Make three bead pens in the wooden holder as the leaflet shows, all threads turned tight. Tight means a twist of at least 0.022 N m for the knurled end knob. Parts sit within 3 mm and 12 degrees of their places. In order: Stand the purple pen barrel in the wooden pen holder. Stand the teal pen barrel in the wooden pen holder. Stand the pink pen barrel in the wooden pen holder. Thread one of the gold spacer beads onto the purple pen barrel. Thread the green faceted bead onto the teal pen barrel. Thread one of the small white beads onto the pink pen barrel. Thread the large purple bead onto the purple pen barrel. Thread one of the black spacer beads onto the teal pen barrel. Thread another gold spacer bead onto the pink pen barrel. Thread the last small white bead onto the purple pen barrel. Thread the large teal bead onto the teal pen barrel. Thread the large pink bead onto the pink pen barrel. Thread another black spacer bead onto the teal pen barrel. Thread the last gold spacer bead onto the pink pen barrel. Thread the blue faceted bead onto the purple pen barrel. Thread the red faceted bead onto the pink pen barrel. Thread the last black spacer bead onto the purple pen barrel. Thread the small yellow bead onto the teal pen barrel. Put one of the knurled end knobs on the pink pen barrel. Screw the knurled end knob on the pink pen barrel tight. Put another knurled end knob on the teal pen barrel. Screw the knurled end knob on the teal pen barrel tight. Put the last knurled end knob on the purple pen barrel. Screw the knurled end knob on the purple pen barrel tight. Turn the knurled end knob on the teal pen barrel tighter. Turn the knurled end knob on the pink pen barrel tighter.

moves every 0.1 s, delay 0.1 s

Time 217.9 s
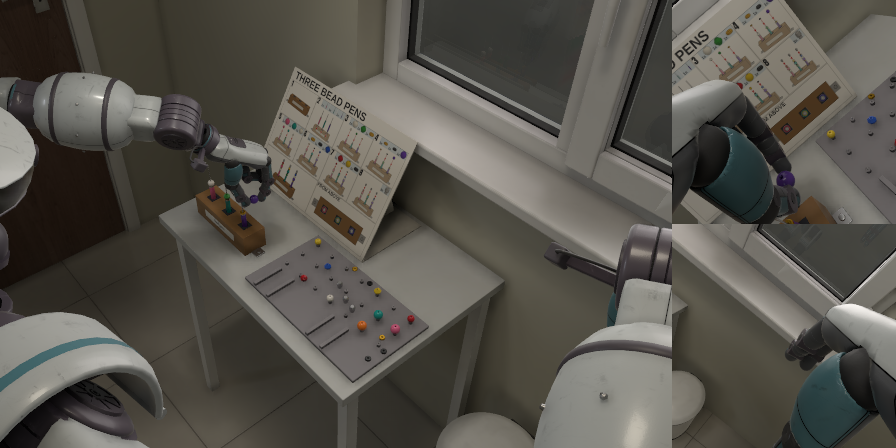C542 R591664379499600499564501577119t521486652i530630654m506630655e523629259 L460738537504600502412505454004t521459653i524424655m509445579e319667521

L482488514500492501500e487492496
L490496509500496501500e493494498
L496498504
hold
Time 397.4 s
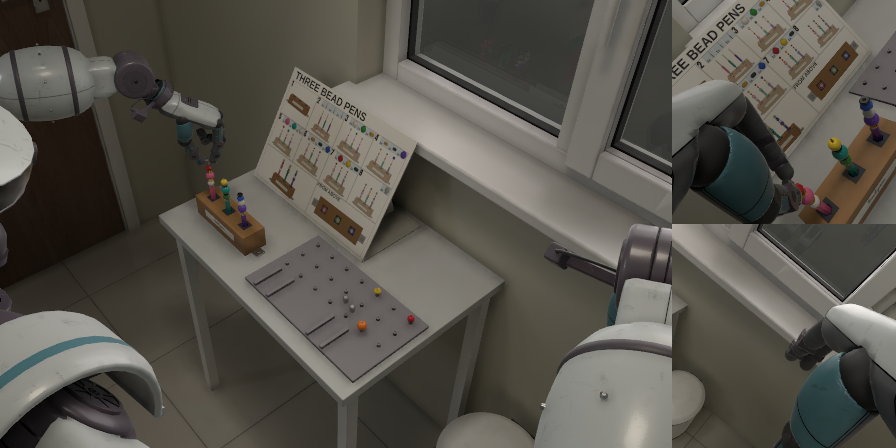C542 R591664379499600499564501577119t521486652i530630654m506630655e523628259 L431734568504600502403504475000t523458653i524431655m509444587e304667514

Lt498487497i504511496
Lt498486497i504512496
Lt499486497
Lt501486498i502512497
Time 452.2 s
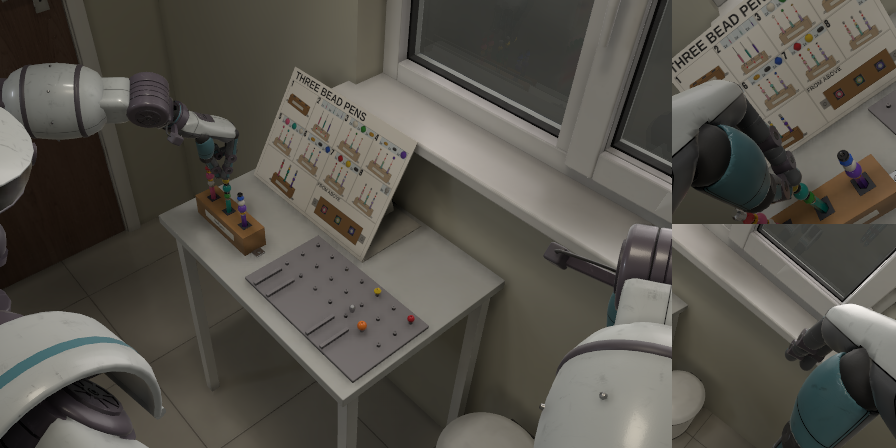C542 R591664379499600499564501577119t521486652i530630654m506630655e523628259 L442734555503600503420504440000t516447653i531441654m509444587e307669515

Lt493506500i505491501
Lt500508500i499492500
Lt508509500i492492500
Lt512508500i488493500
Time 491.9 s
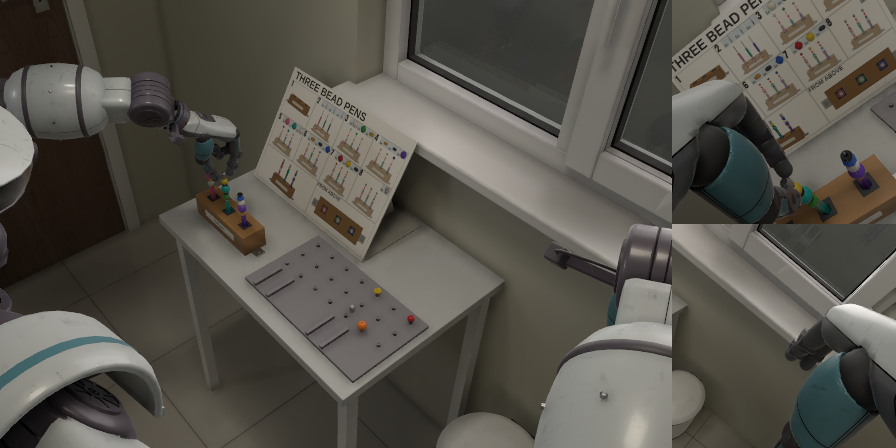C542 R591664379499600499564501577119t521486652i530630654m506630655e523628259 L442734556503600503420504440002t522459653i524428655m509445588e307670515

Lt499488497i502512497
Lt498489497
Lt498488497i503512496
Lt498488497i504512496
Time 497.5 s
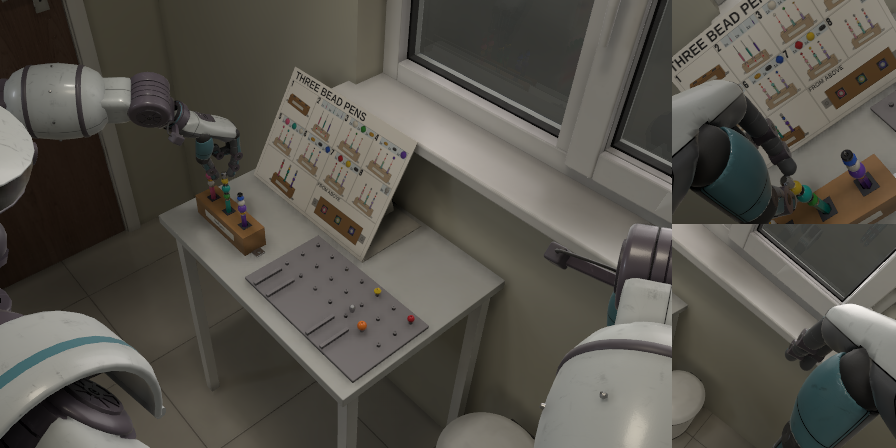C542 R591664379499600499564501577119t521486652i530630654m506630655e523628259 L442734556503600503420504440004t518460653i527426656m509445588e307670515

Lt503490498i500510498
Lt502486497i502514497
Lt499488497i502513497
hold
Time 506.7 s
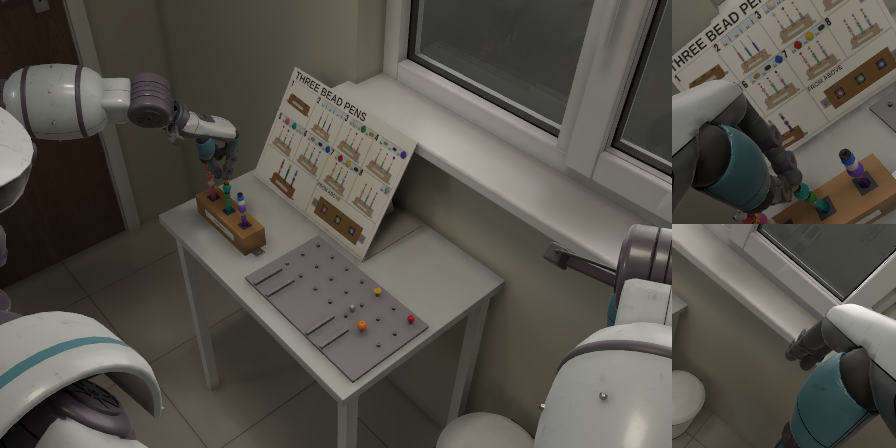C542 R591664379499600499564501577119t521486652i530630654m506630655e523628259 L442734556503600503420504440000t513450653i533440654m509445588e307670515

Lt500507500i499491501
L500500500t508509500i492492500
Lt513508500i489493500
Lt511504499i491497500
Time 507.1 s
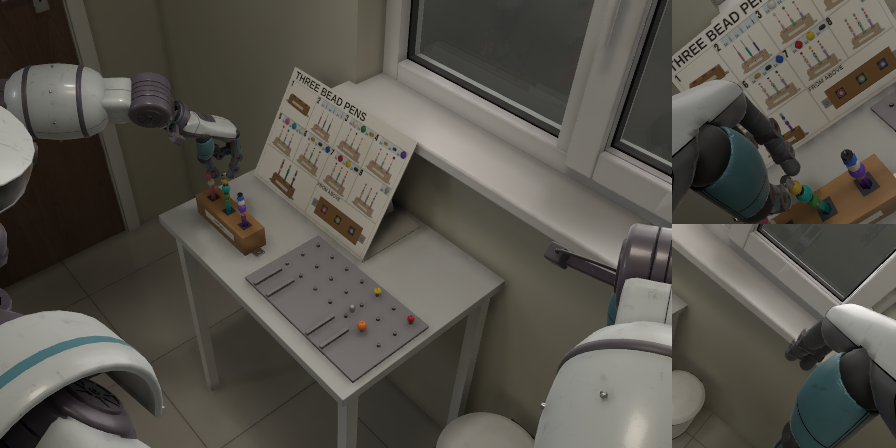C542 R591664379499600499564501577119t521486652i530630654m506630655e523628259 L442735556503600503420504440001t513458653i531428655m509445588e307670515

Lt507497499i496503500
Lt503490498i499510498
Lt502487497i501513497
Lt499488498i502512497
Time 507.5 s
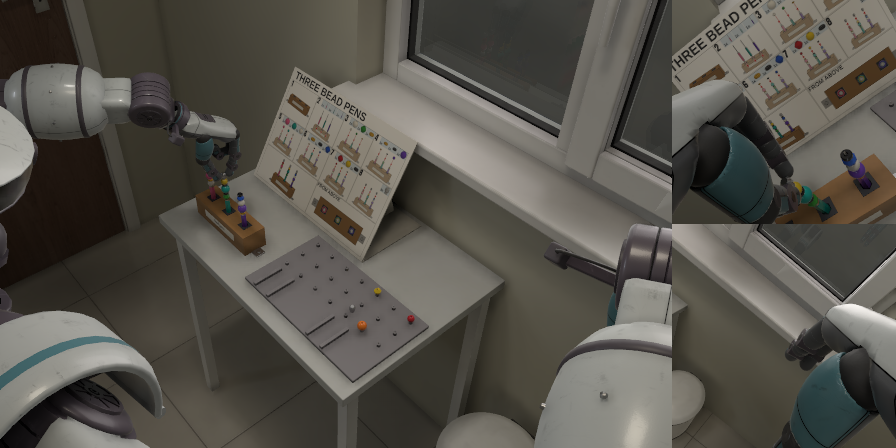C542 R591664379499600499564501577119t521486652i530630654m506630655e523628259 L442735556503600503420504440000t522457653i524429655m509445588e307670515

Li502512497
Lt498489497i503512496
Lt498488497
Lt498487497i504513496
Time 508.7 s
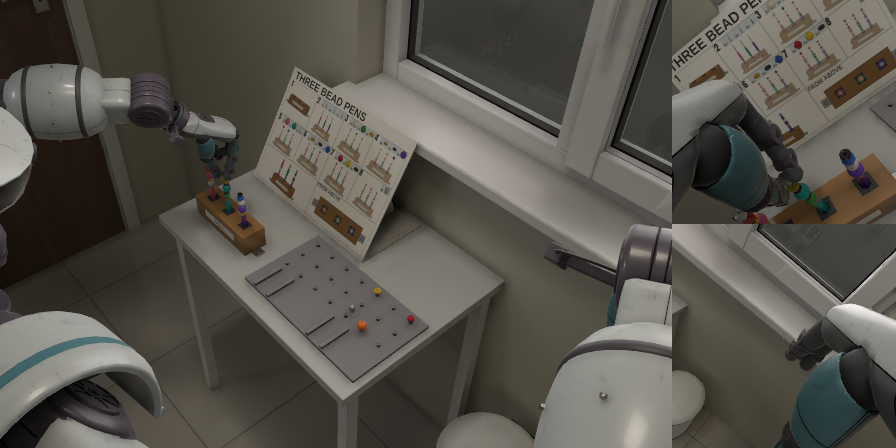C542 R591664379499600499564501577119t521486652i530630654m506630655e523628259 L442735556503600503420504440000t511450653i534438654m509445588e307670515

Lt506508500i495492500
Lt511509500i489492500
Lt512506500i488494500
Lt509500499i493500499
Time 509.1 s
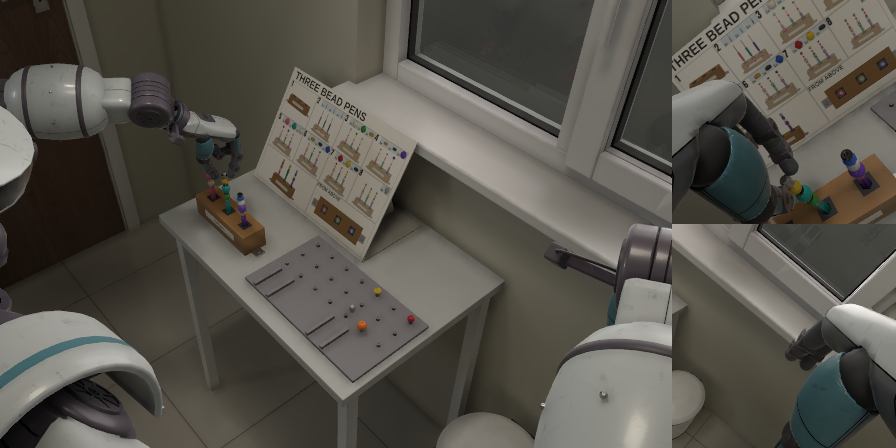C542 R591664379499600499564501577119t521486652i530630654m506630655e523628259 L442735556503600503420504440003t516459653i529426655m509445588e307670515

Lt505493499i498508499
Lt502487498i501513498
Lt499488497i502513497
Li502512497
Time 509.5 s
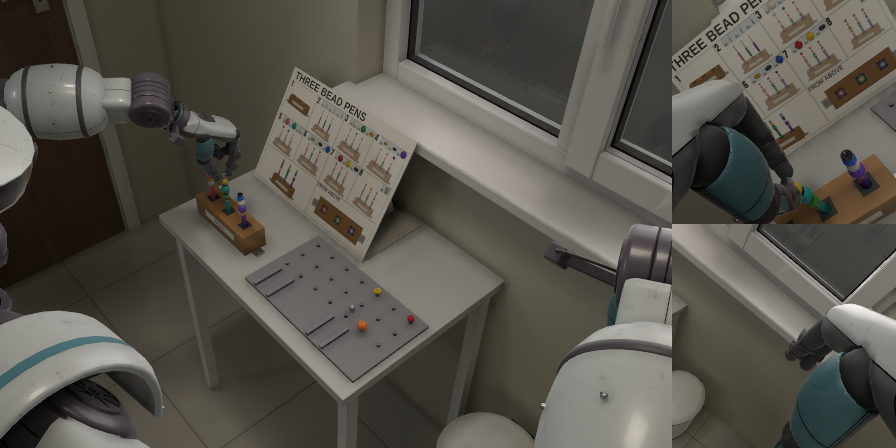C542 R591664379499600499564501577119t521486652i530630654m506630655e523628259 L442734556503600503420504440000t522457653i524429655m509445588e307670515

L500501500t498489497
Lt498488497i503512496
Lt498487497i504512496
Lt498486497i505513496
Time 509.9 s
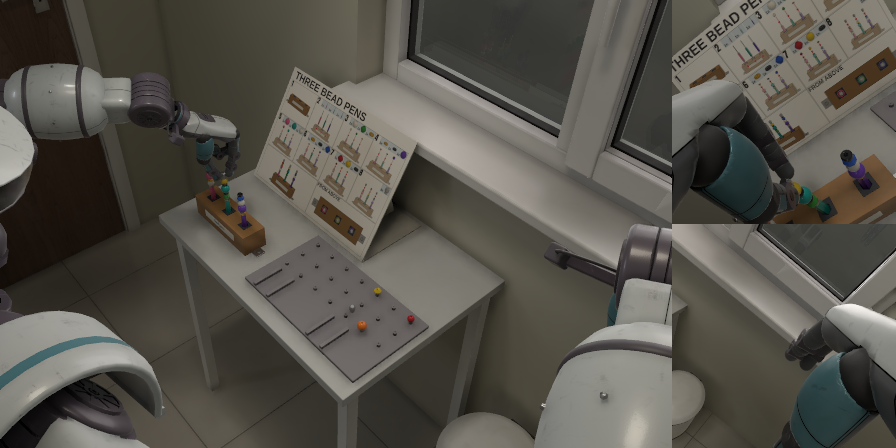C542 R591664379499600499564501577119t521486652i530630654m506630655e523628259 L442734556503600503420504440000t520456653i525430655m509445588e307670515

Lt498486497
Lt499487498i502512497
Lt500489498i501508498
Lt494500500i503495502
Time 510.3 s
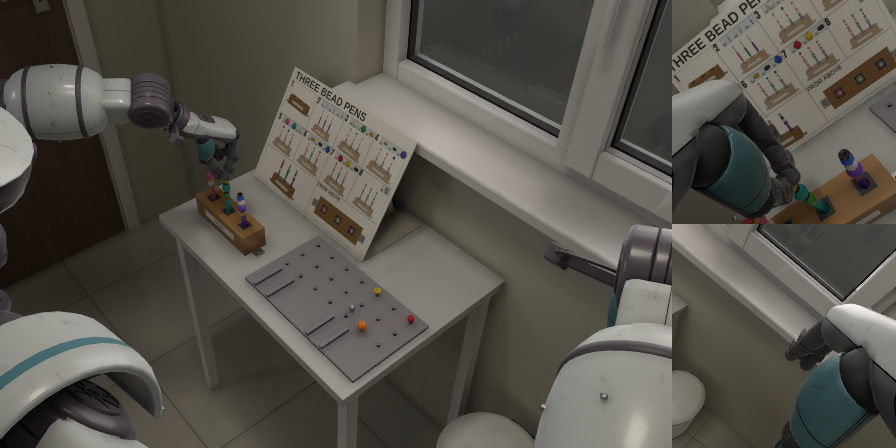C542 R591664379499600499564501577119t521486652i530630654m506630655e523628259 L442735556503600503420504440000t517449653i530441653m509445588e307670515

Lt491503500i505492502
Lt491504500i507491502
Lt496505500i504492501
Lt503507500i498492501
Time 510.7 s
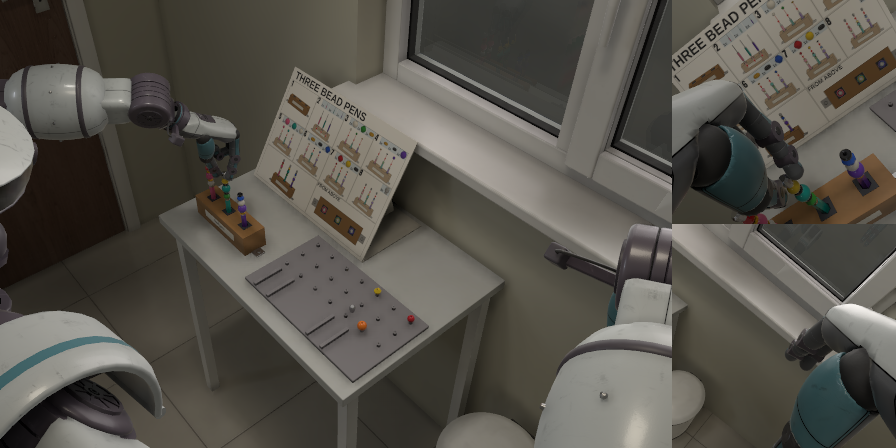C542 R591664379499600499564501577119t521486652i530630654m506630655e523628259 L442735556503600503420504440000t508452653i536434655m509445588e307670515

Lt510508500i491492500
Lt513507500i488494500
Lt510503500i491498500
Lt506496499i496505499
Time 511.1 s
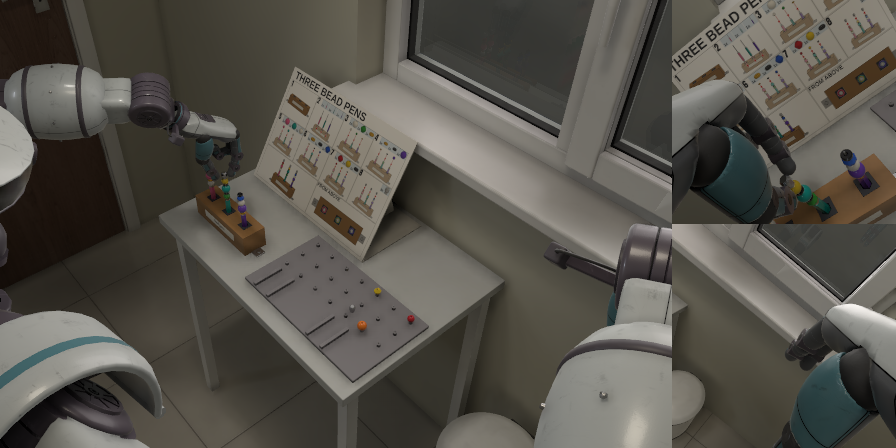C542 R591664379499600499564501577119t521486652i530630654m506630655e523628259 L442735556503600503420504440004t519460653i527425655m509445588e307670515

Lt503489498i500511498
Lt502486497i502514497
Lt499489497
Lt498489497i502512497
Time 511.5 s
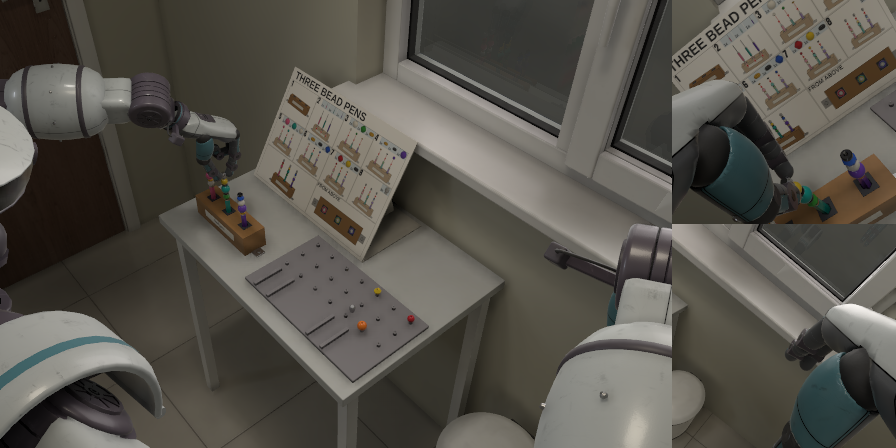C542 R591664379499600499564501577119t521486652i530630654m506630655e523628259 L442735556503600503420504440000t522457653i525429655m509445588e307670515

hold
L500501500t498488497i502512496
Li503512496
Lt499487497
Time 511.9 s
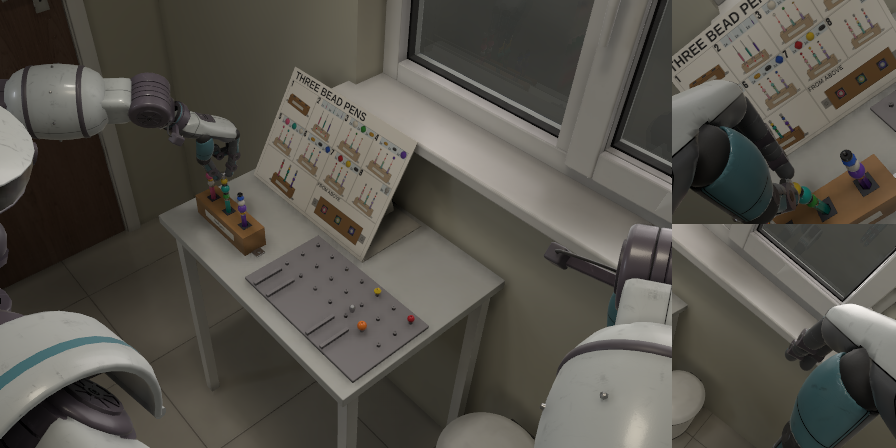C542 R591664379499600499564501577119t521486652i530630654m506630655e523628259 L442735556503600503420504440000t520457653i525430655m509445588e307670515

Lt499487497i503512496
hold
Lt500488497
Lt497502500i502498500
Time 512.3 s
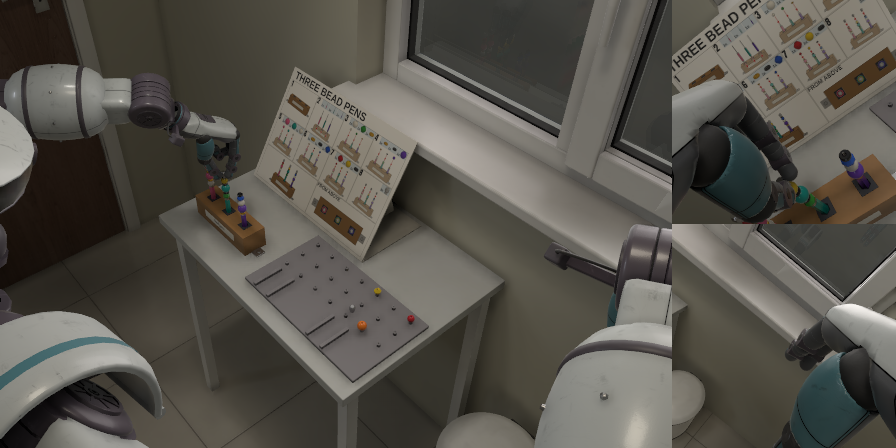C542 R591664379499600499564501577119t521486652i530630654m506630655e523628259 L442735556503600503420504440000t517454653i529433655m509445588e307670515

Lt496505500i504493501
Lt497506500
Lt500505500i500494501
Lt505504500i495496500
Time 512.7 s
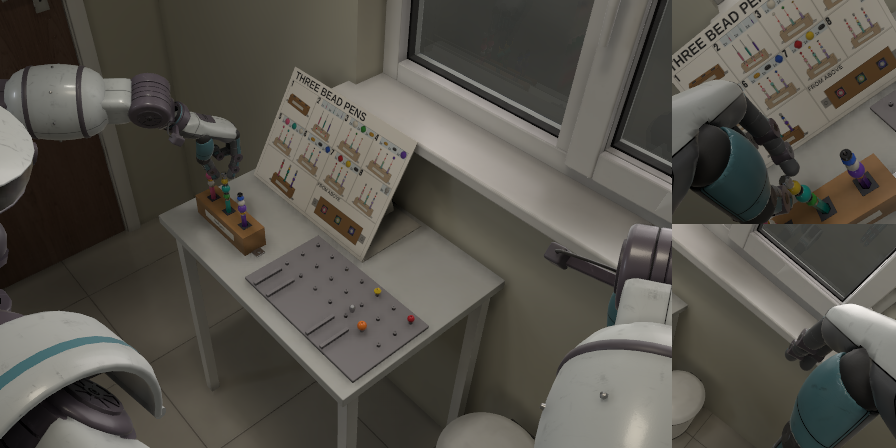C542 R591664379499600499564501577119t521486652i530630654m506630655e523628259 L442735556503600503420504440001t513458653i532428655m509445588e307670515

Lt508503500i492497500
Lt507501500i493499500
Lt505497500i497503500
Lt502491498i500510498
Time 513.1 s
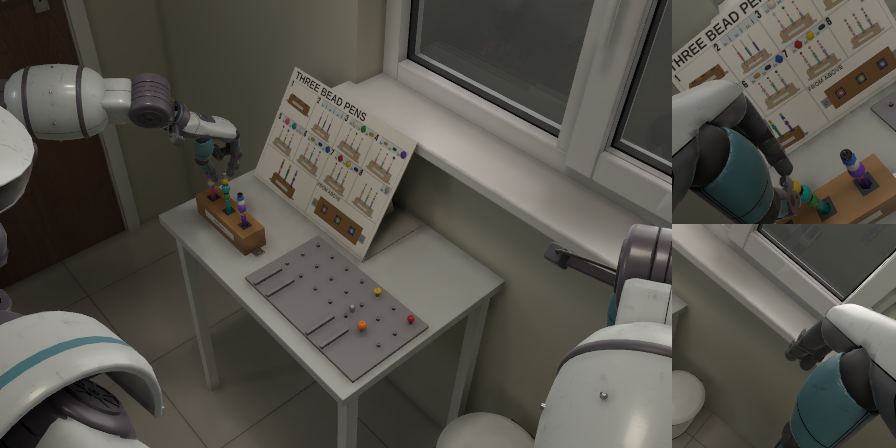C542 R591664379499600499564501577119t521486652i530630654m506630655e523628259 L442735556503600503420504440005t521461653i524425655m509445588e307670515

Lt502487497i502514497
Lt499488498i502513497
hold
Lt499489497
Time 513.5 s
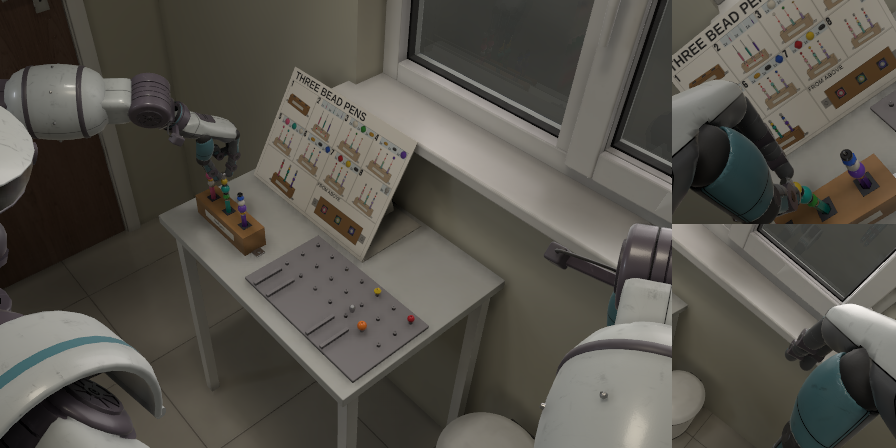C542 R591664379499600499564501577119t521486652i530630654m506630655e523628259 L442735556503600503420504440000t522457653i524430656m509445588e307670515

hold
Lt499489497
hold
Li503512496
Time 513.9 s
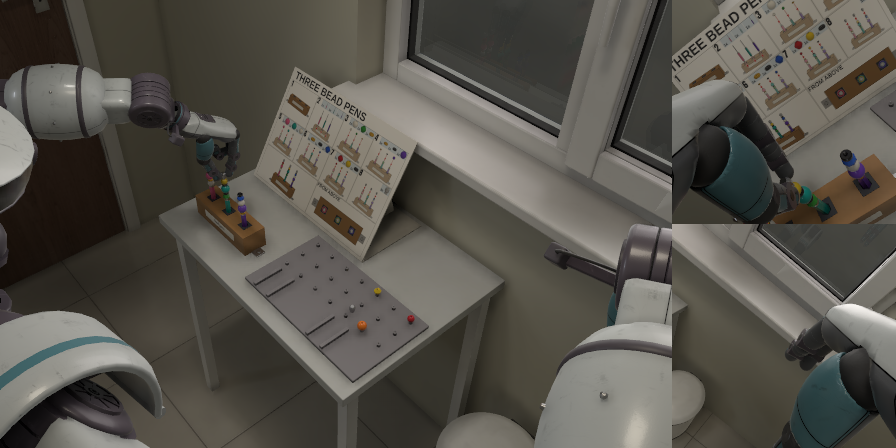C542 R591664379499600499564501577119t521486652i530630654m506630655e523628259 L442735556503600503420504440000t521457653i524430656m509445588e307670515

Lt499488497
hold
Lt499500500i500499500
Lt499504500i501496500
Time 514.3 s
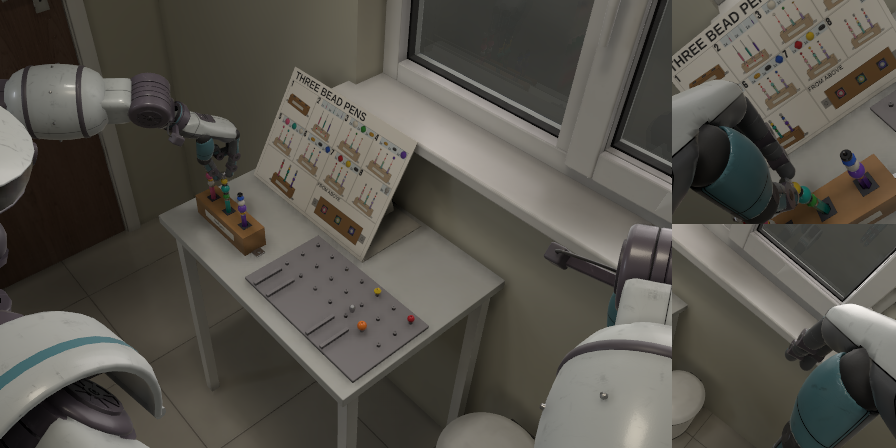C542 R591664379499600499564501577119t521486652i530630654m506630655e523628259 L442735556503600503420504440000t520456653i526430656m509445588e307670515

Lt498505500i501496500
Lt499504499
Lt501502500i498498500
Lt503501500
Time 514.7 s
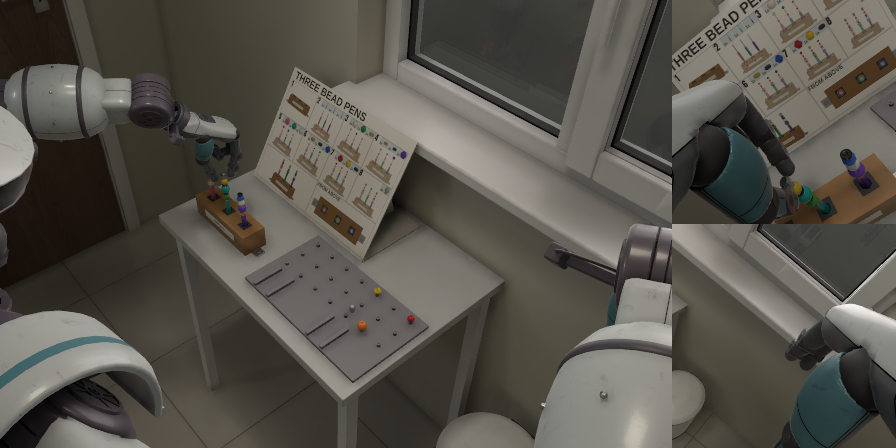C542 R591664379499600499564501577119t521486652i530630654m506630655e523628259 L442735556503600503420504440005t518461653i527426656m509445588e307670515

Lt504501500i497499500
Lt503498499i499502499
Lt502493499i500507499
Lt501487498i501512498
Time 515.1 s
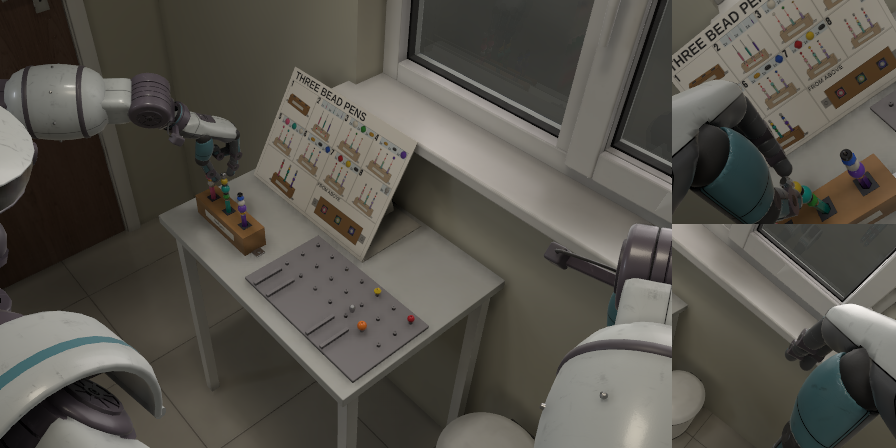C542 R591664379499600499564501577119t521486652i530630654m506630655e523628259 L442735556503600503420504440005t522460653i524426655m509445588e307670515

Lt501487497i502513497
Lt498489498
Lt499489497
Lt499489497
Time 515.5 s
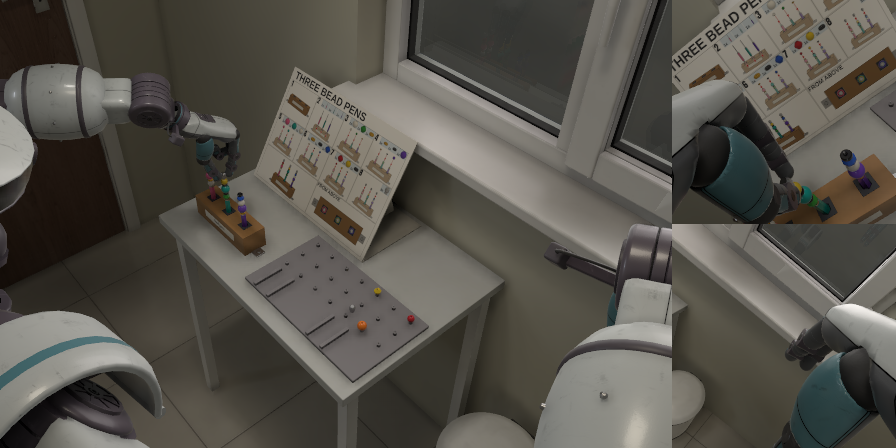C542 R591664379499600499564501577119t521486652i530630654m506630655e523628259 L442735556503600503420504440000t522457653i524430656m509445588e307670515

hold
hold
Li502512496
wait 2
Lt499489497
Lt501493498i501507498
Lt500501499i500499499
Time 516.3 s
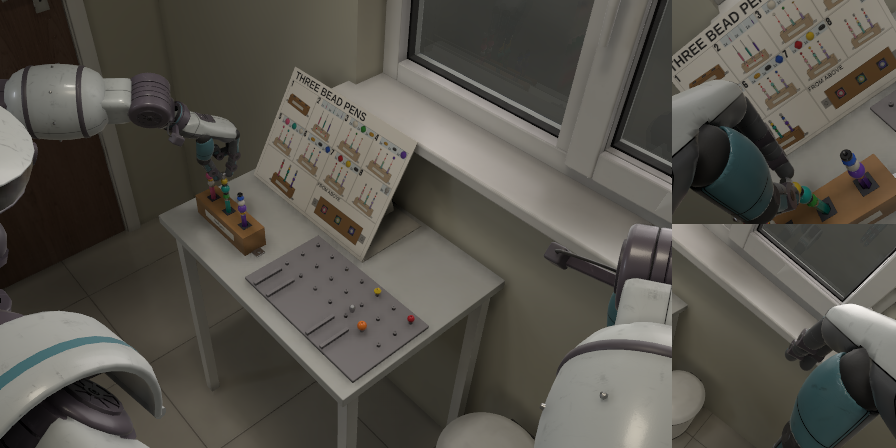C542 R591664379499600499564501577119t521486652i530630654m506630655e523628259 L442735556503600503420504440000t521457653i525430656m509445588e307670515

Lt500505500i500495500
hold
hold
hold
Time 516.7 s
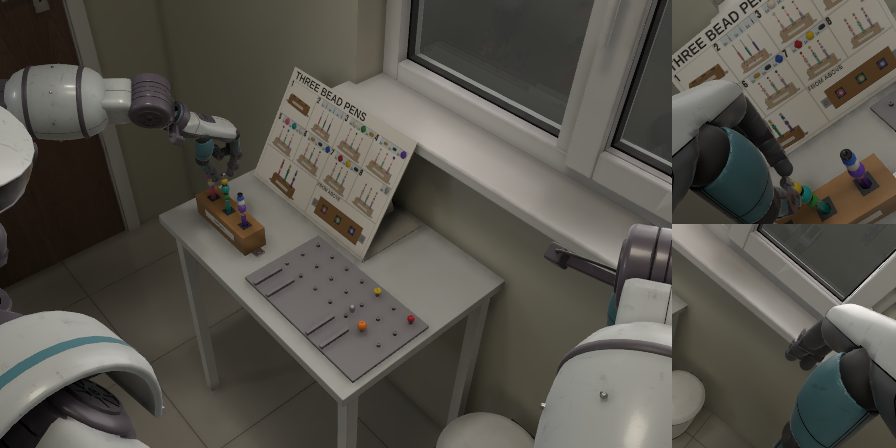C542 R591664379499600499564501577119t521486652i530630654m506630655e523628259 L442735556503600503420504440005t521461653i525425655m509445588e307670515

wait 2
Lt500499500i499499499m500500503
Lm500501505
hold
Lt500497500i500504500
Lt500495500i500503500
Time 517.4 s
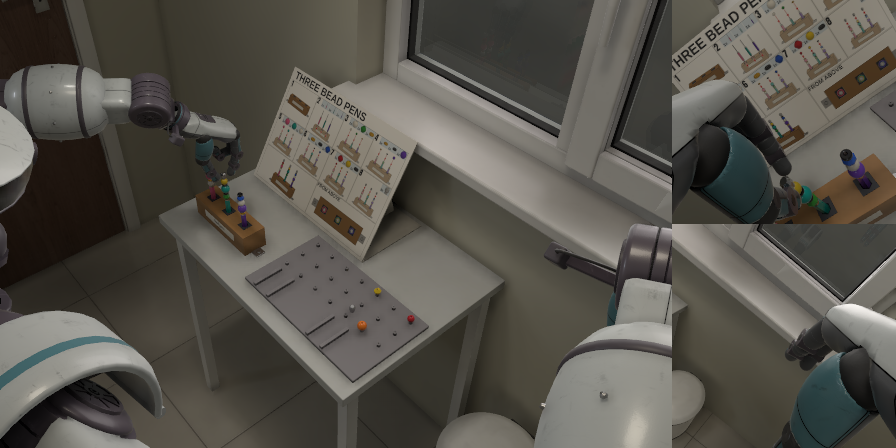C542 R591664379499600499564501577119t521486652i530630654m506630655e523628259 L442735556503600503420504440005t521461653i524424655m509446592e307670515

Li500504500
Lt500495500i500504500
Lt500499500i500502500
Lt501496498i501505498m500500498
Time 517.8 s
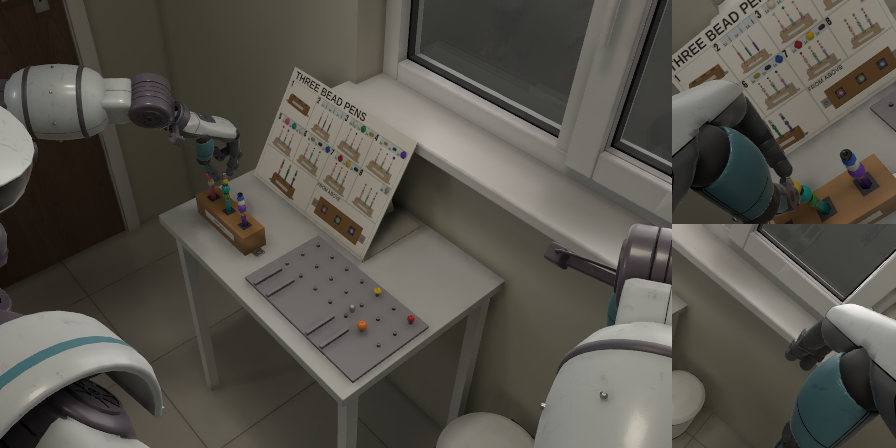C542 R591664379499600499564501577119t521486652i530630654m506630655e523628259 L442735556503600503420504440000t521457653i524427655m509446593e307670515

Lt501492497i501508497m500501496
Lt501491497
Li501508498m500500496
Lm500500496
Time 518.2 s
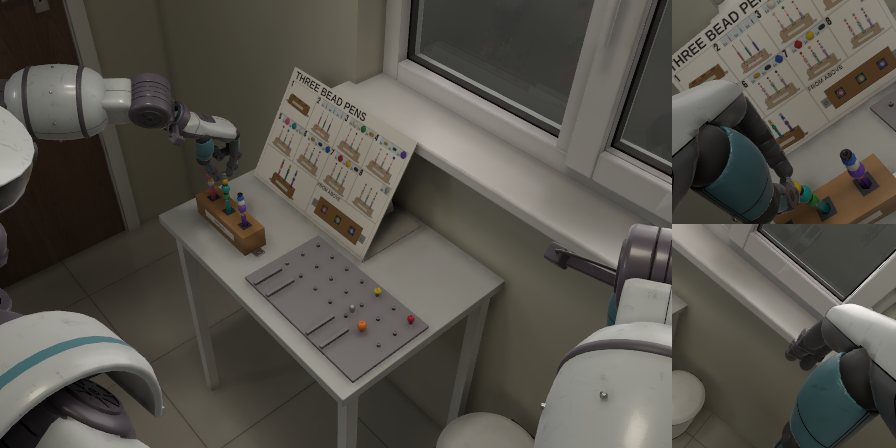C542 R591664379499600499564501577119t521486652i530630654m506630655e523628259 L442735556503600503420504440000t521456653i524428654m509447589e307670515

Lm500500496
Lm500500496
hold
Lm500500496
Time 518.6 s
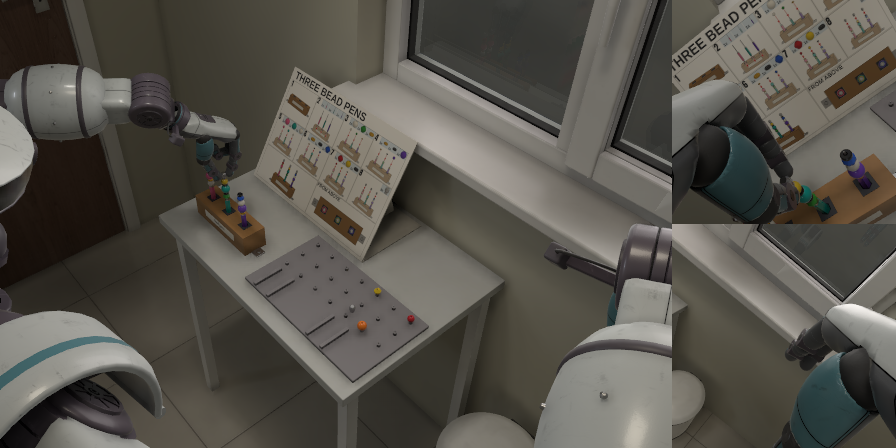C542 R591664379499600499564501577119t521486652i530630654m506630655e523628259 L442735556503600503420504440000t521456653i524429655m509447585e307670515

hold
hold
Lm500499498
hold
hold
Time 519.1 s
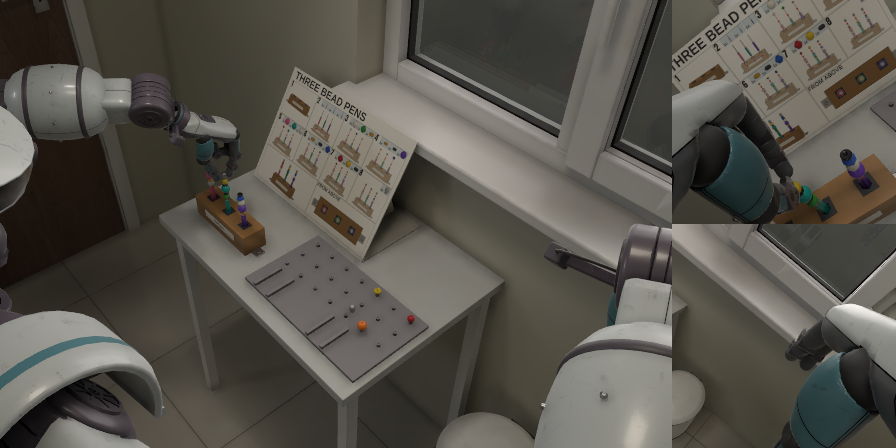C542 R591664379499600499564501577119t521486652i530630654m506630655e523628259 L442735556503600503420504440000t521456653i524429655m509446580e307670515

Lm500499499
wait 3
Lt501496499i501504499m500500502
Lt500504500i501496500m500500503
Lt499505500i500495500m500500504
Lt500504500
Li499498500m500500503
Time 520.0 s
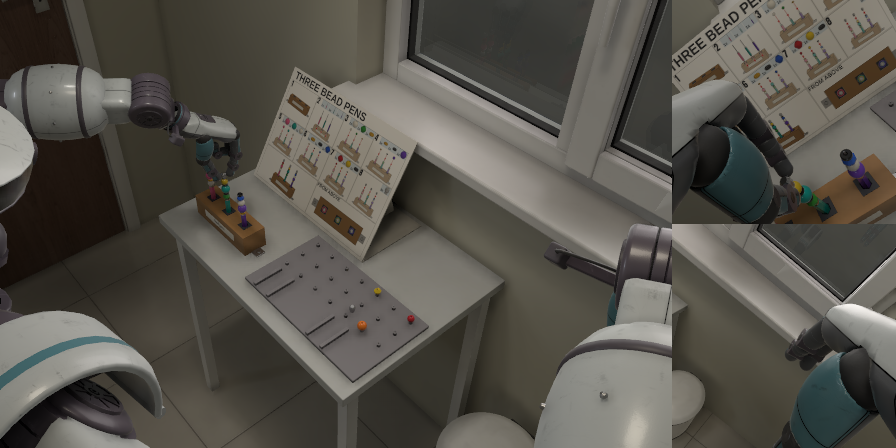C542 R591664379499600499564501577119t521486652i530630654m506630655e523628259 L442735556503600503420504440002t521458653i525427655m509445581e307670515

Lt501501500
Lt501499500i499501500m500500502
Lt501495499i500505499m500500502
Lt501489498i501511498
Lt502486497i502514497
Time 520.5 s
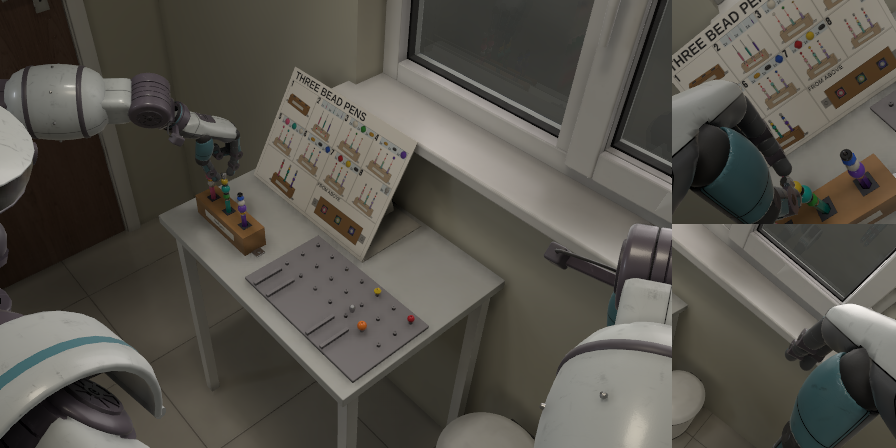C542 R591664379499600499564501577119t521486652i530630654m506630655e523628259 L442735556503600503420504440003t522459652i524426654m509445586e307670515

Lt499488497i502512497m500500501
hold
Lt498488497i503511496
Lt498488497i504512496
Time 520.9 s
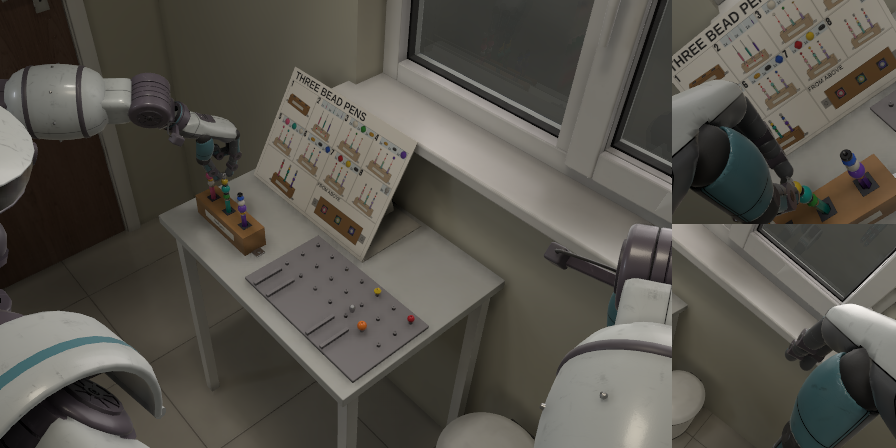C542 R591664379499600499564501577119t521486652i530630654m506630655e523628259 L442735556503600503420504440000t521456653i524429655m509445587e307670515

Lt497487497
Lt497486497i504513496m500500501
Lt498486498i503513497
Lt500487498i502511497
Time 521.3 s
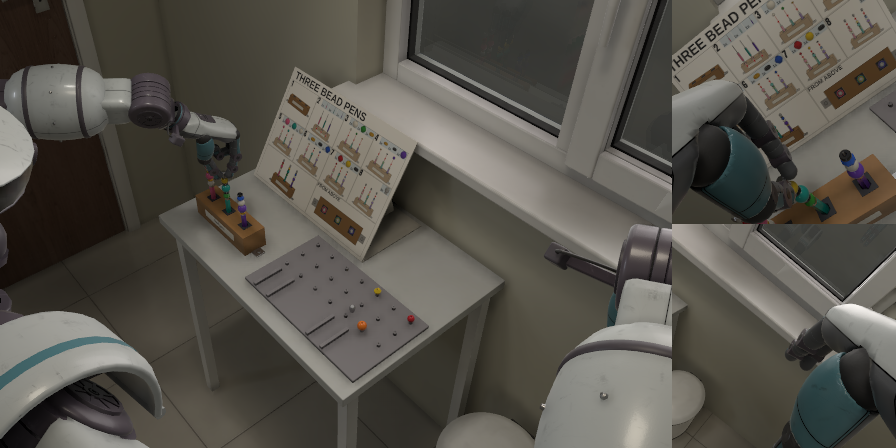C542 R591664379499600499564501577119t521486652i530630654m506630655e523628259 L442735556503600503420504440000t516452652i530434654m509445587e307670515

Li501507498
Lt493501500i503494502
Lt490504500i506492503
Lt491504500i506491503
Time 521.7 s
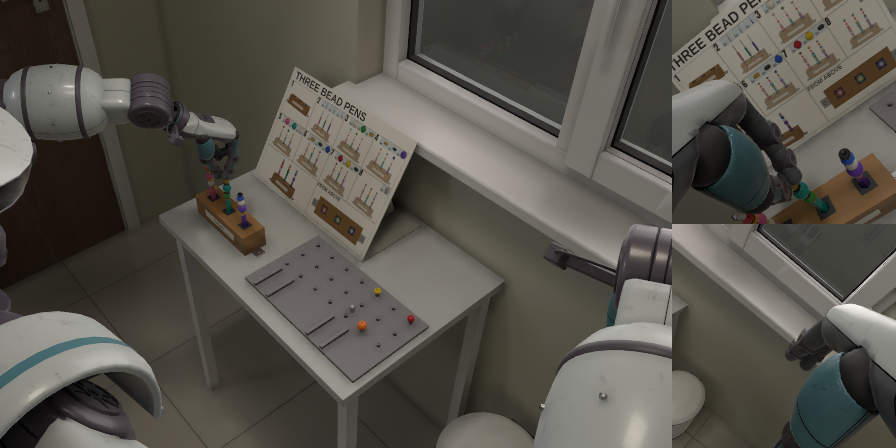C542 R591664379499600499564501577119t521486652i530630654m506630655e523628259 L442735556503600503420504440000t513449653i532439653m509445588e307670515

Lt498506500i502491501
Lt506508500i495492500
Lt512508500i489492500
Lt513506500i489494500
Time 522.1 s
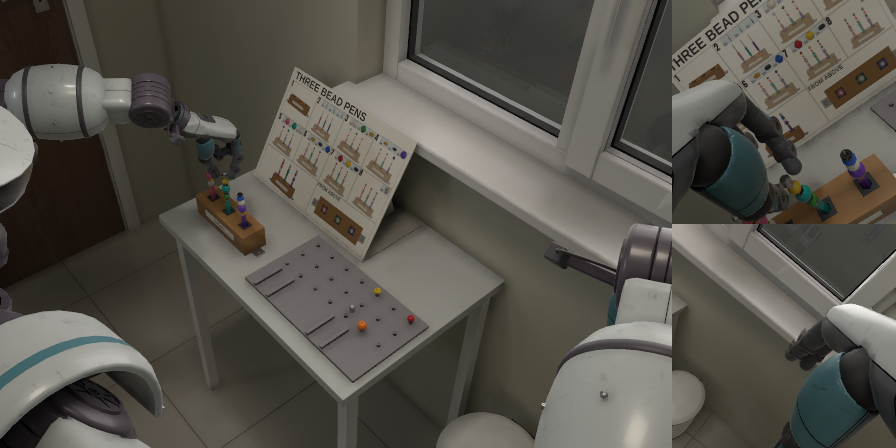C542 R591664379499600499564501577119t521486652i530630654m506630655e523628259 L442735556503600503420504440000t511456653i533428655m509445588e307670515

Lt509500499i493501499
Lt505493498i498508498
Lt502487498i501513498
Lt499488498i502513498
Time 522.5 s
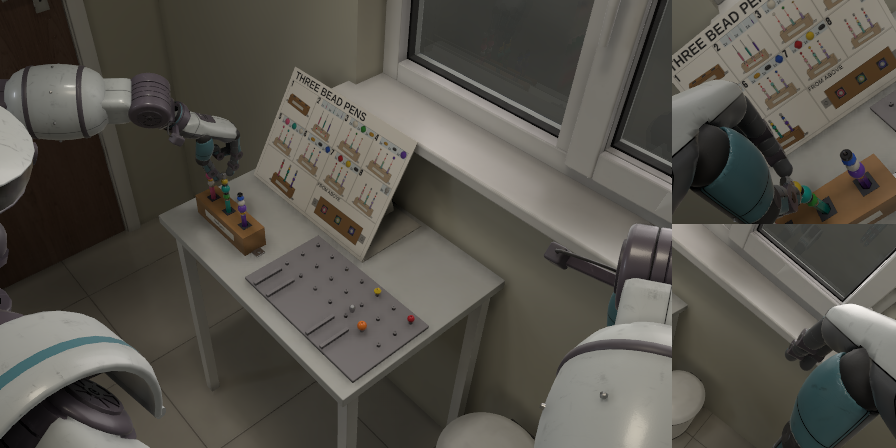C542 R591664379499600499564501577119t521486652i530630654m506630655e523628259 L442735556503600503420504440002t522458652i525427654m509445588e307670515

Lt498489497
Lt498489497i502512496
Lt498488497i503512496
Lt498487497
